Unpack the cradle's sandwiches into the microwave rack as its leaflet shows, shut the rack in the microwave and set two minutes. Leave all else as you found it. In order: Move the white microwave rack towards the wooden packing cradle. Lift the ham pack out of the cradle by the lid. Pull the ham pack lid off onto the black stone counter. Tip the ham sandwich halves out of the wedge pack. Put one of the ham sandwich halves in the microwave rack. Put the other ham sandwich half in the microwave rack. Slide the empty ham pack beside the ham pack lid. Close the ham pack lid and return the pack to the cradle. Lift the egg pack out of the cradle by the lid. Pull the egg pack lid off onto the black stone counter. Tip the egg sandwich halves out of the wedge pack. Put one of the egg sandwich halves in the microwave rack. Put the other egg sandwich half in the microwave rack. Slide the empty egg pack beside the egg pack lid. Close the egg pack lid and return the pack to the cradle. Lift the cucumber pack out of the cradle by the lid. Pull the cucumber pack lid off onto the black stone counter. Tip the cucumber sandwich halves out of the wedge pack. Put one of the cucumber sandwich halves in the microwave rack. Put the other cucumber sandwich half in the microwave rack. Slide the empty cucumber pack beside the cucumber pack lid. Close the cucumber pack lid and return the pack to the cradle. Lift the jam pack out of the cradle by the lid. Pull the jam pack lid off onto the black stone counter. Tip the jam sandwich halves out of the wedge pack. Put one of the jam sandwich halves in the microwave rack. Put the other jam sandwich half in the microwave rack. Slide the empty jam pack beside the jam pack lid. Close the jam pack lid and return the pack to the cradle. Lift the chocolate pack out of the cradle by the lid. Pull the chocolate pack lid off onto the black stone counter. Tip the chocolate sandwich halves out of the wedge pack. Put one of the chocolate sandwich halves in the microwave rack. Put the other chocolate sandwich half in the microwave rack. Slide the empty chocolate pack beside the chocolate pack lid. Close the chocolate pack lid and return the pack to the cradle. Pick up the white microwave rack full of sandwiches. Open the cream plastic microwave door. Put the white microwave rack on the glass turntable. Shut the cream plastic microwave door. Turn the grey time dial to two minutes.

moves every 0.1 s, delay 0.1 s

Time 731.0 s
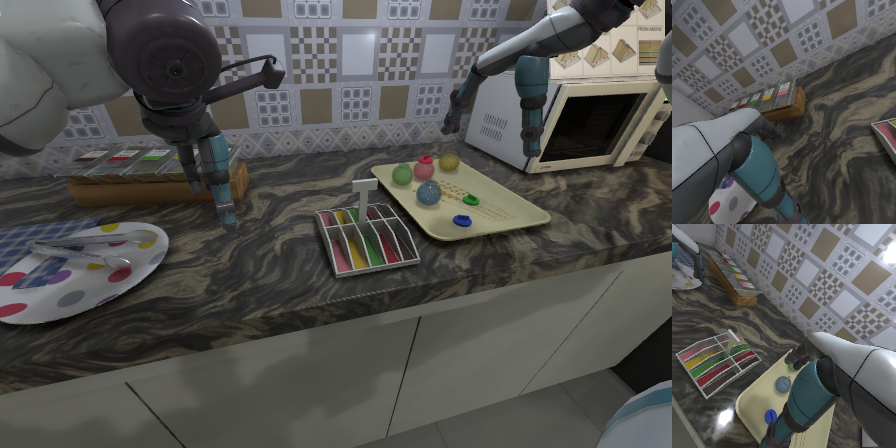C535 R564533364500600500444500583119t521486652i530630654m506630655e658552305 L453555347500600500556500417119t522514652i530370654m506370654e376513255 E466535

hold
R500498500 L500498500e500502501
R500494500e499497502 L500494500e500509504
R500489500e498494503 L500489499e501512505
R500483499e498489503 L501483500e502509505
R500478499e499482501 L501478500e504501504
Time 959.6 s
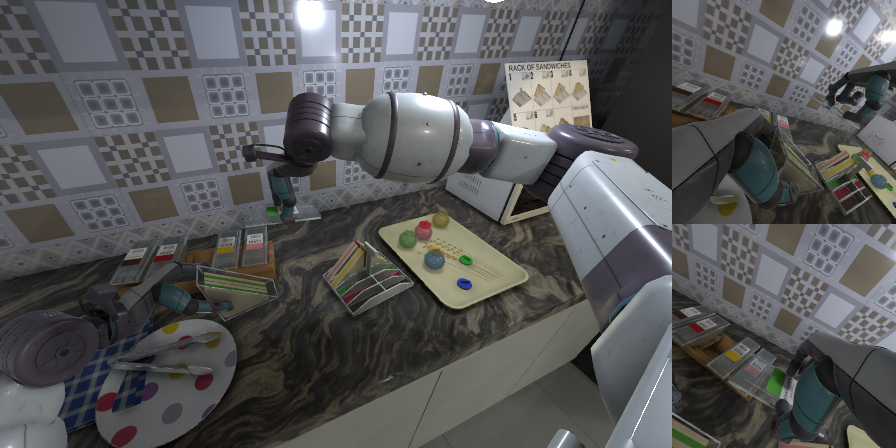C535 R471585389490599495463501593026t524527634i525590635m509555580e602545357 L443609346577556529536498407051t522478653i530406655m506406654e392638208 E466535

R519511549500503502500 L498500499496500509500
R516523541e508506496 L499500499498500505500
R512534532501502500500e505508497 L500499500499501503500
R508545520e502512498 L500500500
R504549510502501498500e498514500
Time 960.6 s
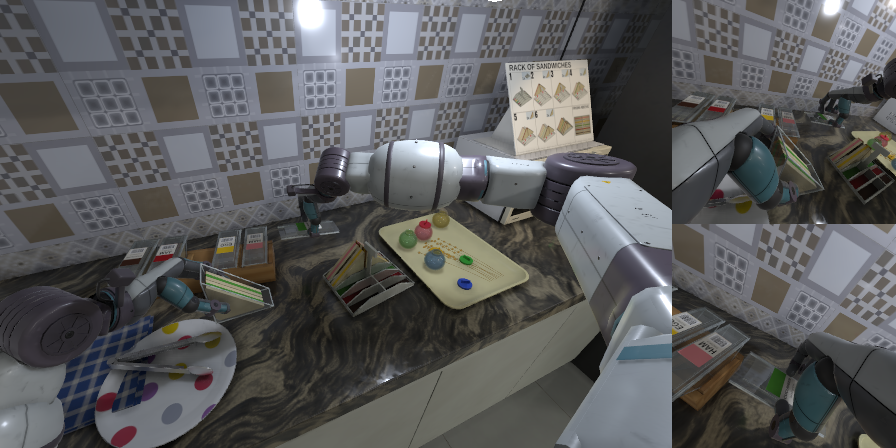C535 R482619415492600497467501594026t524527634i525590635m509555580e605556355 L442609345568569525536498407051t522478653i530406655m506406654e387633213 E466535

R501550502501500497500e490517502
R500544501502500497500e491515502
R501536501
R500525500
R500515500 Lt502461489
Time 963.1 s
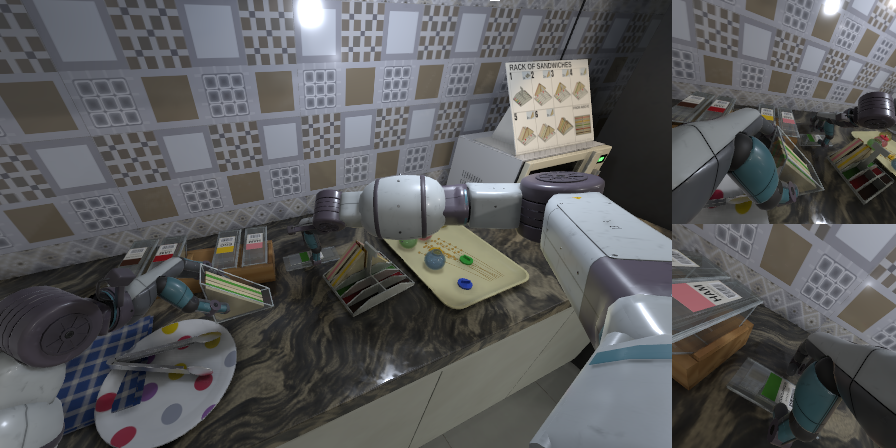C535 R482639416497600499467500595033t524521636i524594638m509555580e601563356 L442609345568569525536498407051t521478653i530406655m506405654e387633212 E466535

R500487500m500499509
R500493500t500501499m500500506
R500496501m500501504
hold
hold
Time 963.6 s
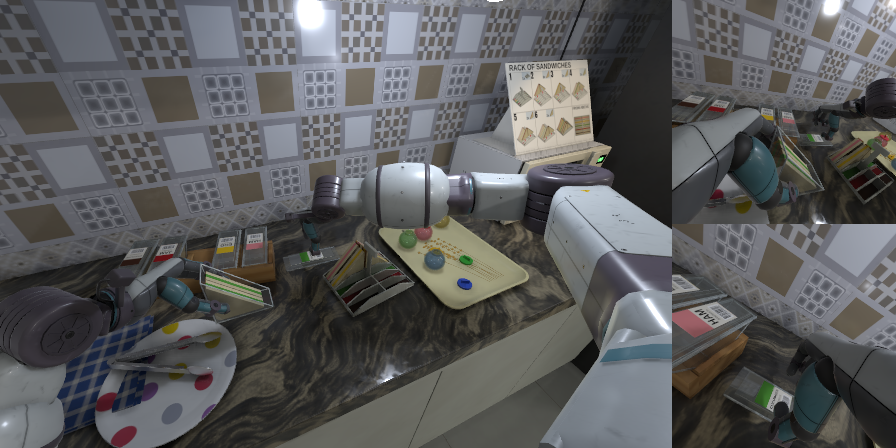C535 R482632416497600499467500595030t524523634i524593636m509554591e602560356 L442610345568569525536498407051t521478653i530406655m506405654e387633212 E466535

Rm500500501
hold
Rt500499501i500502502
Rt500494509i498509511
Rt501481517i497522517
Rt500470517i498530514 Lt504462489m500514496
Rt498472509i499524506
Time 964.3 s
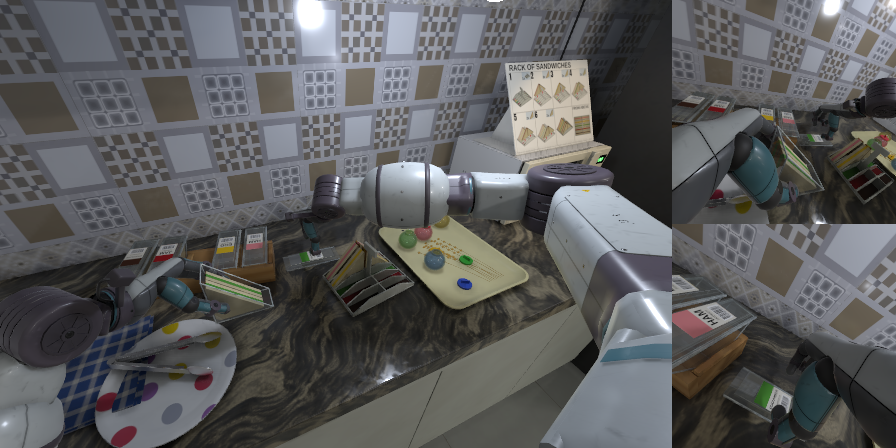C535 R482632416497600499467500595043t525516644i522604648m509554593e602560356 L442610345568569525536498407051t521478653i530406655m506405654e387633213 E466535

Ri501510501
Rt497492498i500504499
hold
Ri500502499
hold
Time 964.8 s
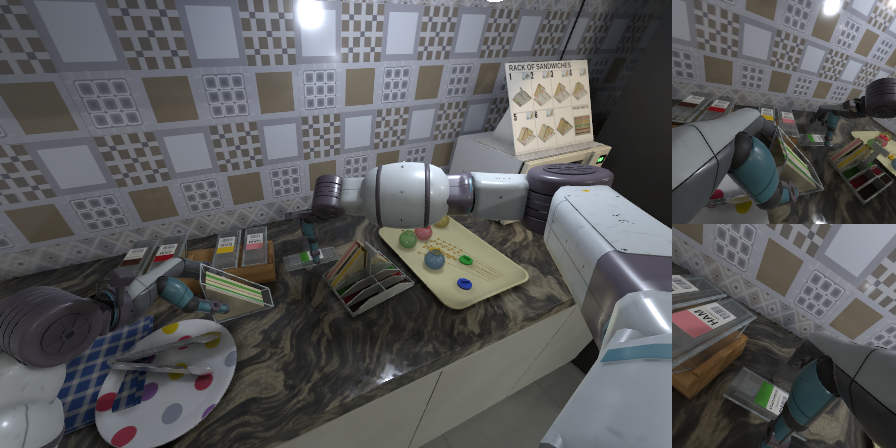C535 R482632416497600499467500595084t522487652i521629653m509554593e602560356 L442610345568569525536498407051t522478653i530406655m506406654e387633213 E466535

R501494500499500502500t500503501i500497501
R503484501498500506500t500507502i500494502
R505472502496501511500t500510501i500490502
R507462502494500516500t500511501i500489501
R507457497494500518500t500510500i500489500
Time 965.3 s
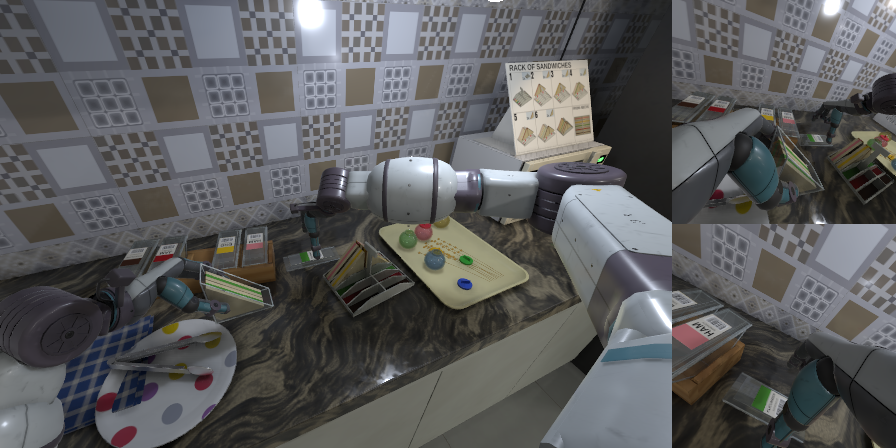C535 R483626416489599496468500595075t522493654i521623655m509554593e606558354 L442610345568569525536498407051t522478653i530406655m506406654e387633212 E466535

R506456487494500519500t500510500i500490500e533486482
R501464472494500517500t500509500i500490500
R496473458495500514500t500510500i500489500
R492485447496500510500t500509500i500490500
R490489444497500508500t500509500i500490500
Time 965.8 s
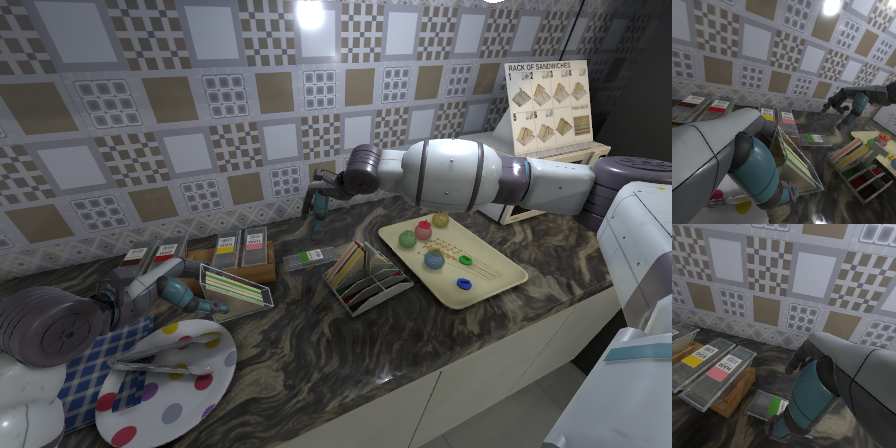C535 R483607406461591488468499595051t522508654i521605655m509554593e621554346 L442610345568569525536498407051t522478653i530406655m506406654e387633213 E466535

R490491443497500507500t500508500i500490500
R490491443497500506500t500509500i501489500
R490491443497499506500t500509500i501489500
R490491444497499506500t500509500i501489500
R492492451497499506500t500510500i501489500e505497496
